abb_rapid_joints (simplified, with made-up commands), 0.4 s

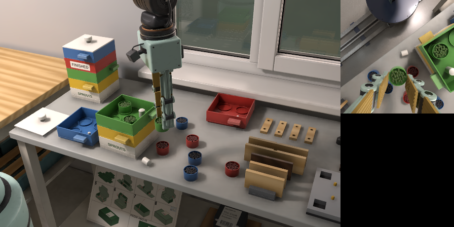R joints 30 20 132 -4 27 17, 485 -277 168, 0 -4 -100, 70 72 -2, 41. Torso joints 37. Base. Camera -321 -714 739, 76 39 -52, 44 -90 -3
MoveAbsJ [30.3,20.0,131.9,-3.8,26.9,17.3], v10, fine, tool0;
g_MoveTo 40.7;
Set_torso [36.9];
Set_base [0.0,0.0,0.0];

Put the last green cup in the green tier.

MoveAbsJ [19.2,16.4,134.5,-0.7,28.9,28.3], v300, fine, tool0;
g_MoveTo 36.6;
